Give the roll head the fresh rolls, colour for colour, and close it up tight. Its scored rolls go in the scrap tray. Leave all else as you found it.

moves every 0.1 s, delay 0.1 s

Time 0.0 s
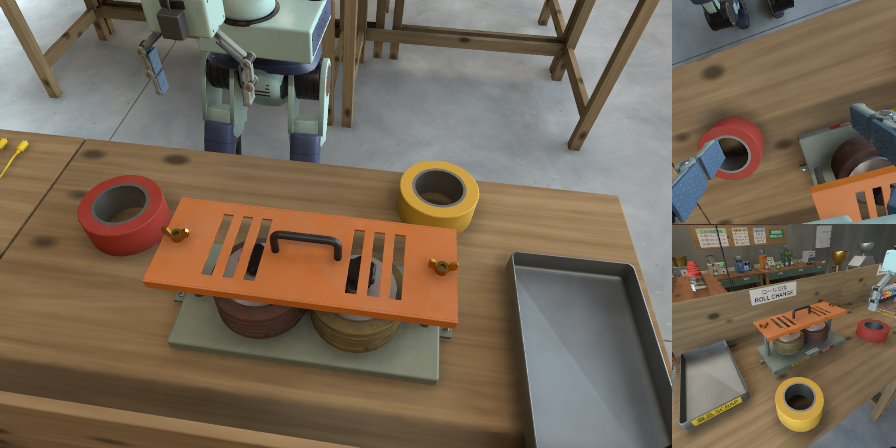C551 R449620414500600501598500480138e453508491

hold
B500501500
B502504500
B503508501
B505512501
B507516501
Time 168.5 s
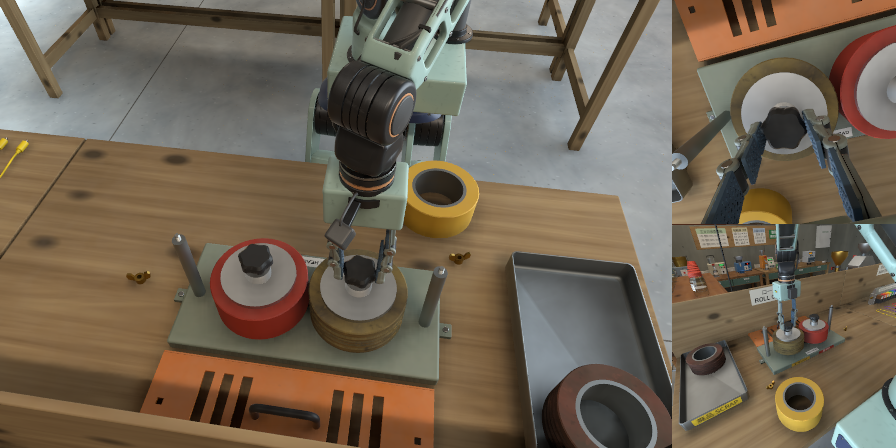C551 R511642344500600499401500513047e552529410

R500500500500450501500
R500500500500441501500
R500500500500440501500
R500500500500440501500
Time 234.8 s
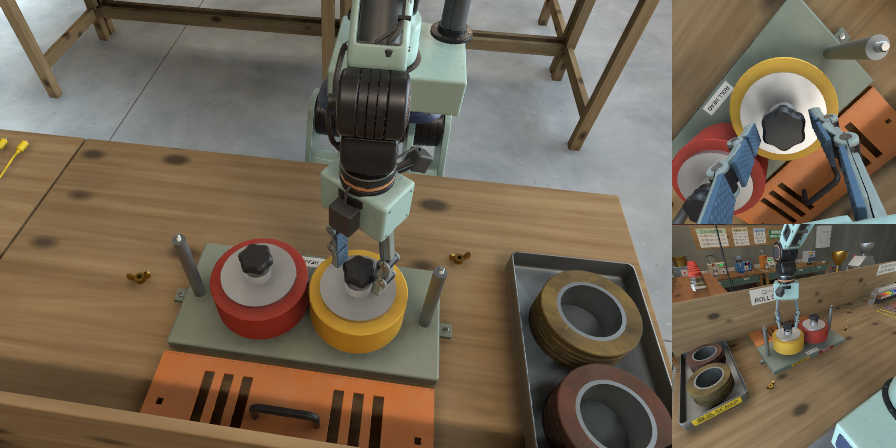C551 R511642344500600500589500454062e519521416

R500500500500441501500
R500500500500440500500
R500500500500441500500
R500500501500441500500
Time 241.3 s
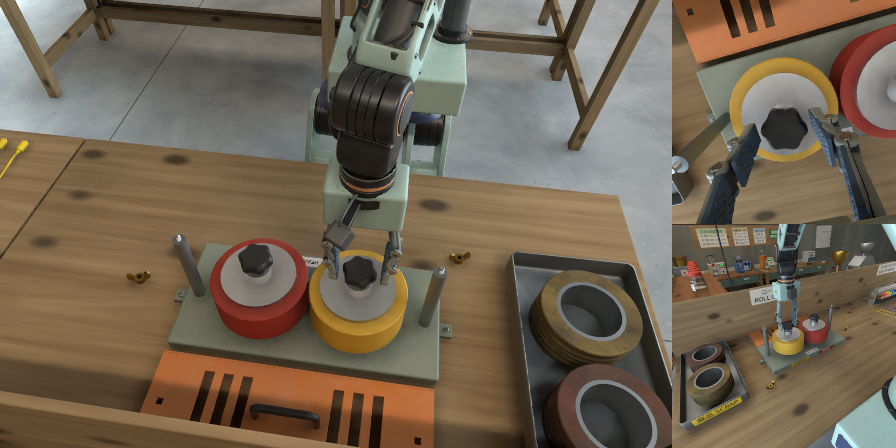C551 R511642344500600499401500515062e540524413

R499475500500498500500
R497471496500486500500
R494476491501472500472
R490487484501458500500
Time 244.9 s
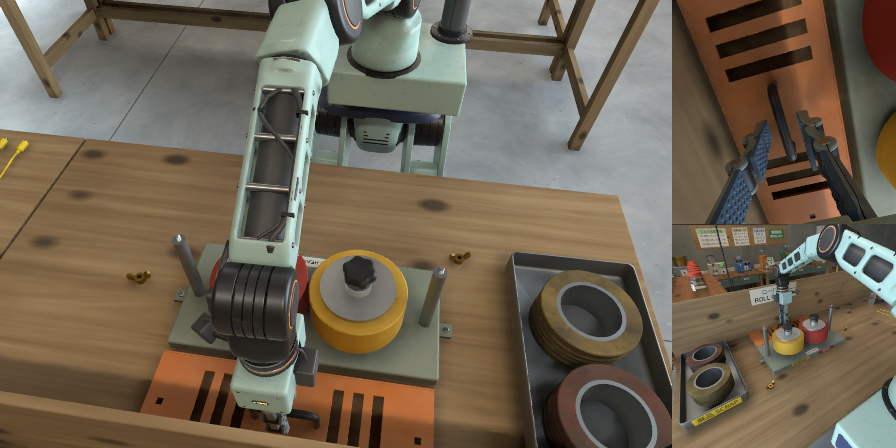C551 R484666302500600500515500599034e497568385

hold
R500500500500500500466
hold
hold
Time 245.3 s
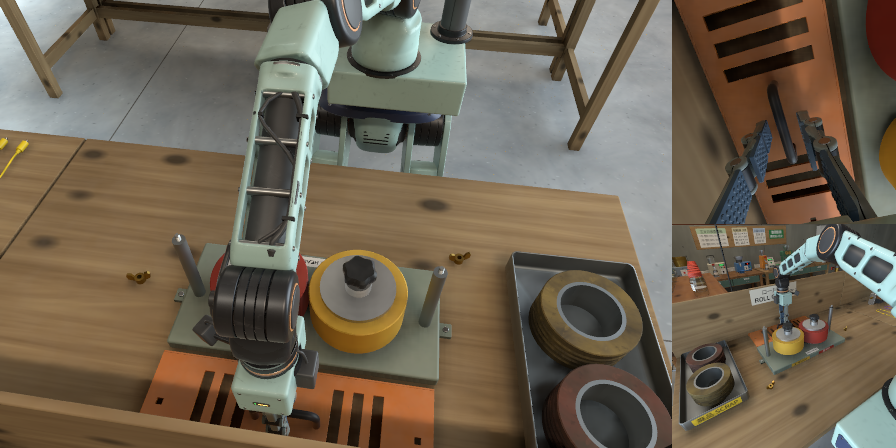C551 R484666302500600500515500599030e497568385

hold
hold
hold
hold
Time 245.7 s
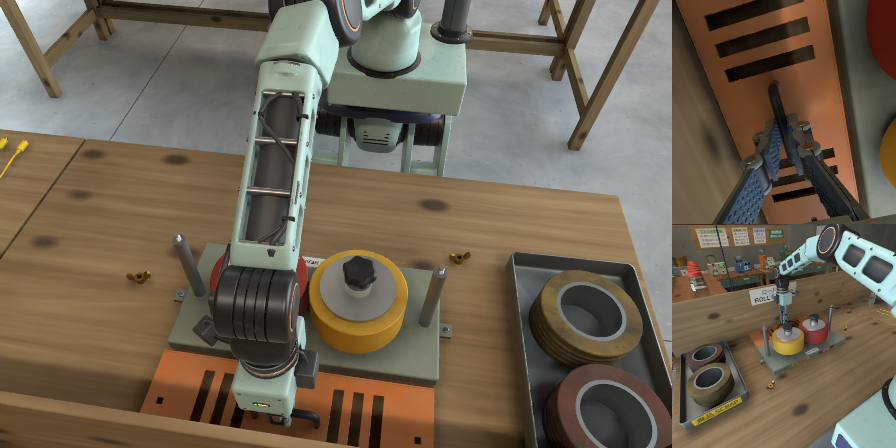C551 R484666302500600500515500599011e497568385

hold
R500492500
R500482500
R500466500
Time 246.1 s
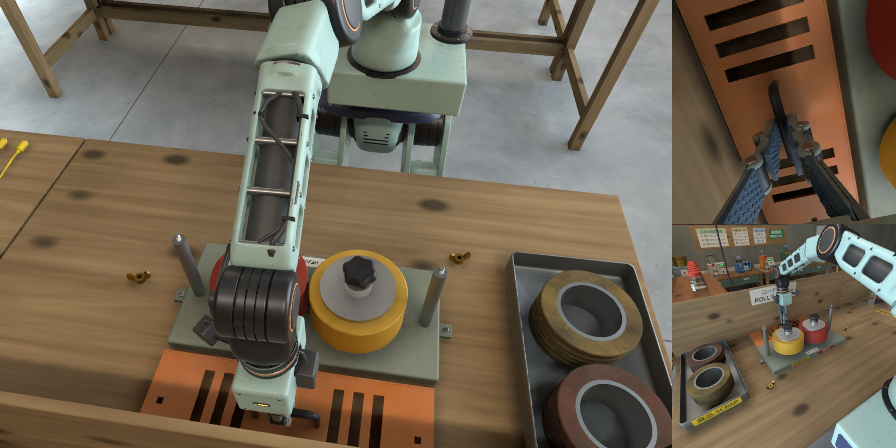C551 R484665303500600500515500599011e497567386

R500453501
R500446503
R501444506
R502446513
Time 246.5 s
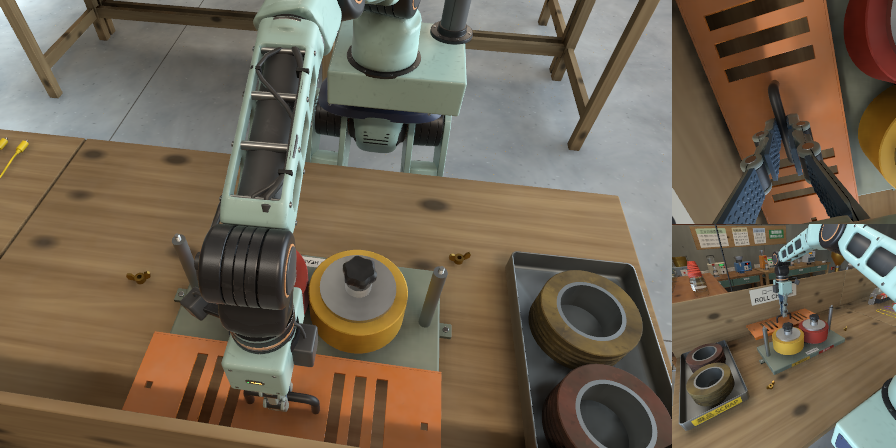C551 R484646303500600500515500599011e498557390

R503447519
R504451528e498460528
R506457534
R507465541
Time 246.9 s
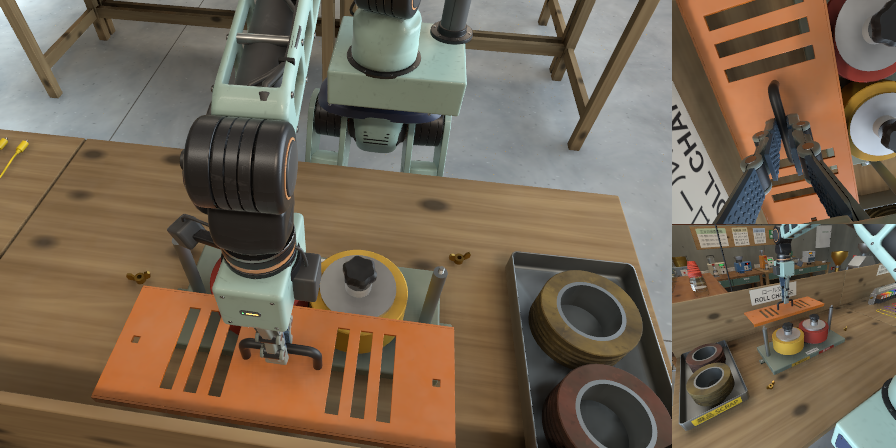C551 R486625313500600499515501599011e498540402

R508470546
R507476549
R507480548
R507487543
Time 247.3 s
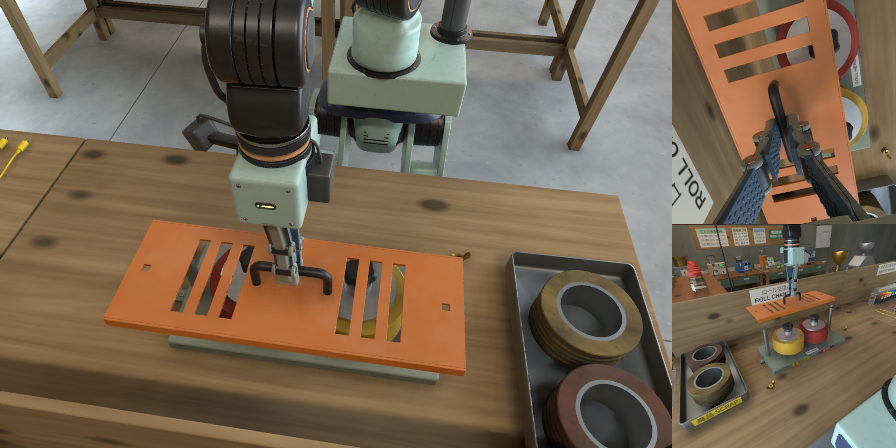C551 R489613332500600499515501599011e501522421

R506494536
R504506526
R503515516
R501518507
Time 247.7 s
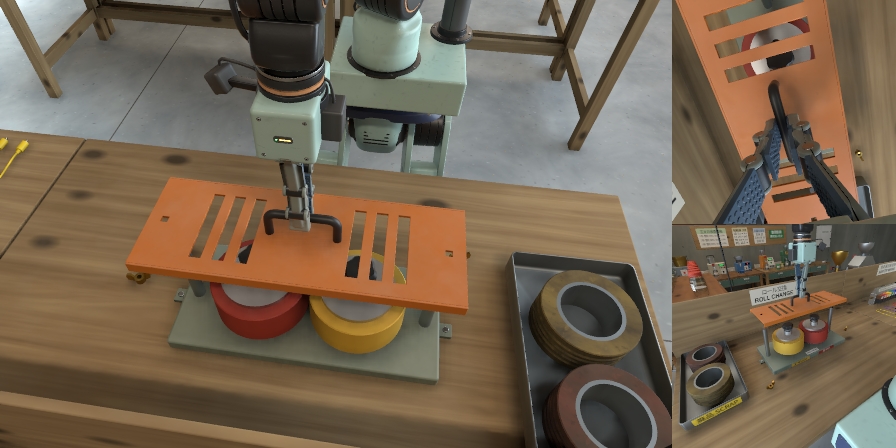C551 R492614346500600499515501599011e505516430

R500515502
R500508501
hold
hold
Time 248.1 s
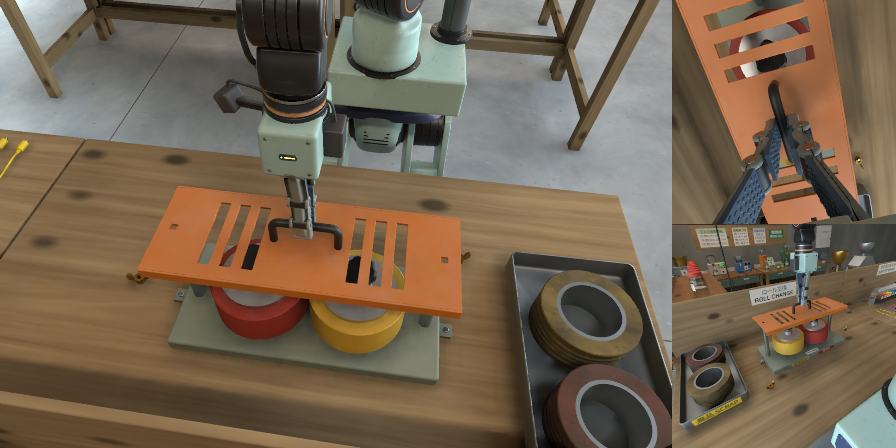C551 R492620347500600500515500599011e504517429

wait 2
R500499500
R500501500
R500503500
R500503500
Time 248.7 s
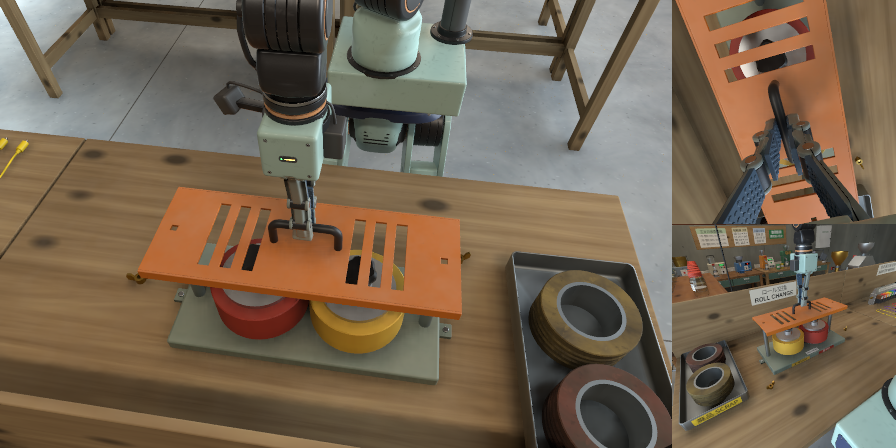C551 R492621347500600500515500599011e504517428

R500503500
R500502500
R500502501
R500502501
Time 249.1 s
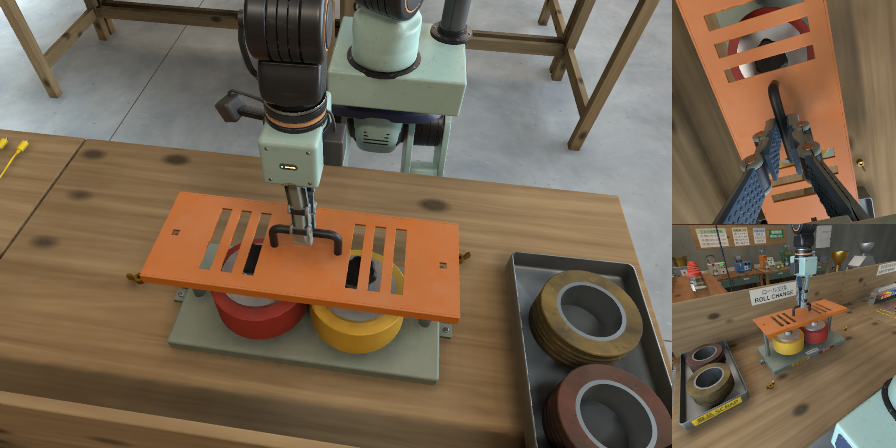C551 R492623347500600500515500599011e503518427

R500503500
R500503500
R500503500
R500502500
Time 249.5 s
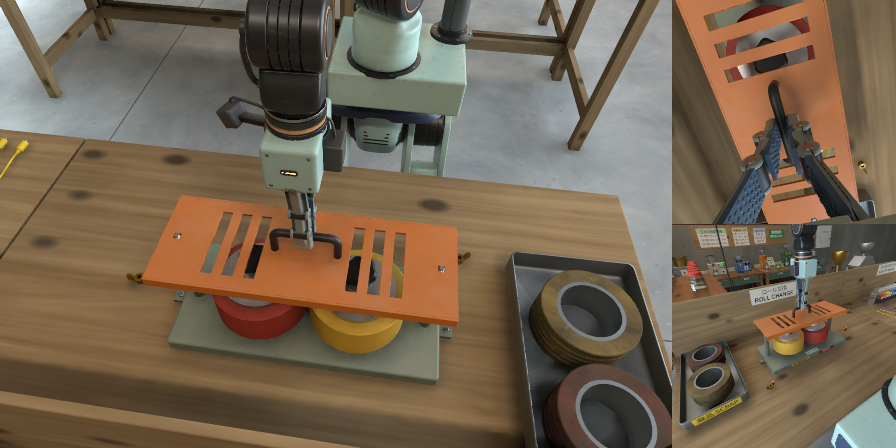C551 R492625347500600500515500599011e503518427

R500502501
R501502501
R501503501
R500498500
